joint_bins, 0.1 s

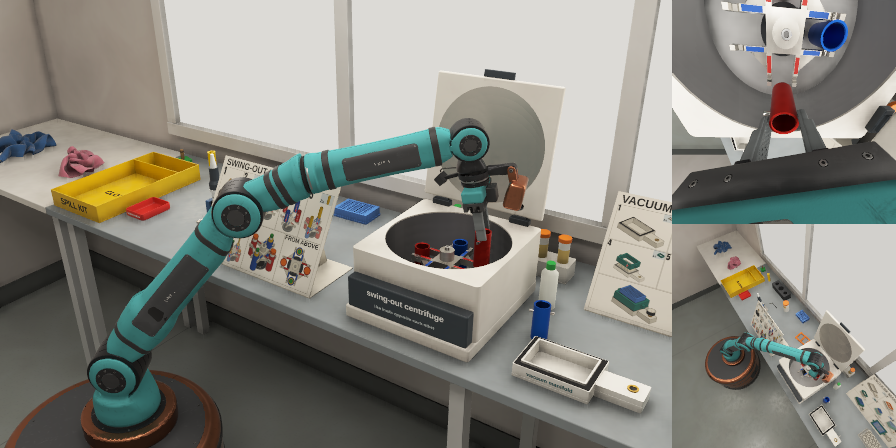R joints 47 34 43 -3 91 17, 699 -696 1045, 9 -18 -98, 90 44 0, 37. Base. Camera -511 -1527 1773, 60 67 -44, 73 -68 -3

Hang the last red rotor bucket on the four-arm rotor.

127 125 138 128 122 129 63 128 128 128
